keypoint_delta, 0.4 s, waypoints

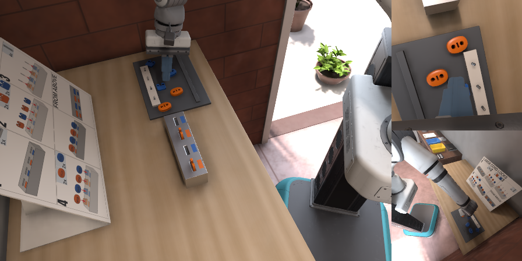R -113 585 671, -15 96 -21, -97 -19 -15, 0. Base. Camera 664, -4 78 63, 100 5 0

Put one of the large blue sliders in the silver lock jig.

R458535503534505556536513547 B500500500
